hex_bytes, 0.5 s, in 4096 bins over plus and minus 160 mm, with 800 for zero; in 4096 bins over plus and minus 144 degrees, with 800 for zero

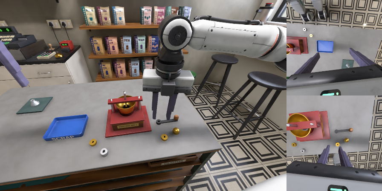R 64 302 265, 0 100 0, 100 0 -8, 38. L -413 170 251, 0 100 0, -94 0 -35, 128. Base. Camera 435, 0 63 78, 100 0 0

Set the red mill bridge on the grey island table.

A103414E1805800A85B4E800800800800800800000800800800
